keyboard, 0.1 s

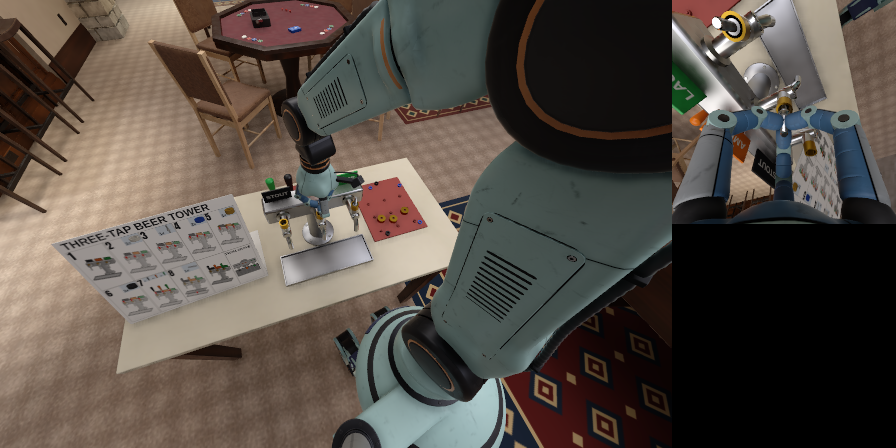R -42 473 344, 0 100 0, -65 0 -76, 3, tips 0 -9 132, 8 5 132, -8 4 132. Base. Camera 741, 0 85 53, 100 0 0

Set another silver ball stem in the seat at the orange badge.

> f2 x3
